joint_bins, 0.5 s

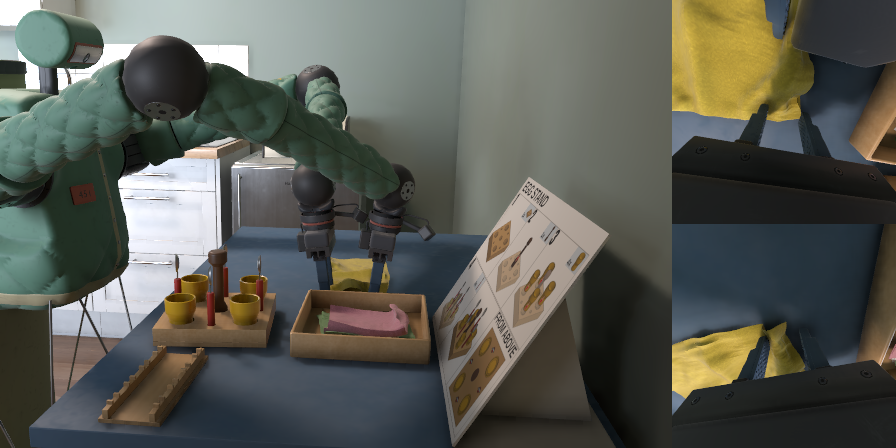R joints 115 22 -126 92 -60 70 48, 809 -56 16, -13 -1 -99, 12 -99 0, 43. L joints 111 19 -115 107 96 -68 91, 713 -67 15, 14 2 -99, 12 -99 -1, 43. Torso joints 461. Base. Camera 994 -1276 419, -21 95 -22, 98 22 2

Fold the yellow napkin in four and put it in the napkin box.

130 129 129 128 129 130 128 100 133 132 134 130 133 123 123 100 128 128 128 128
